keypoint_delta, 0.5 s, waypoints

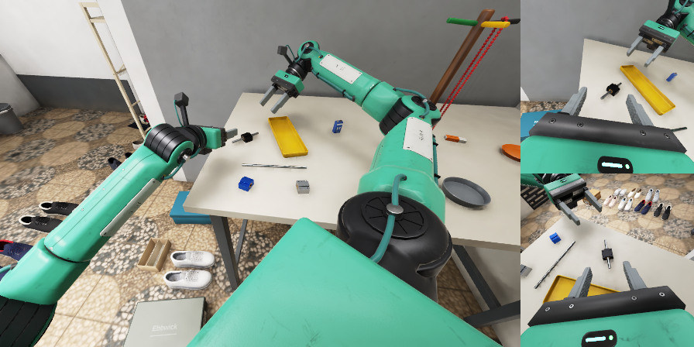R 30 297 661, -66 63 -42, -54 0 84, 60. L -117 313 521, 35 35 87, 94 -9 -34, 75. Camera 403, 0 69 73, 100 0 0

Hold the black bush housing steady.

R496504500505501499502501496 L520530560531508458551490499
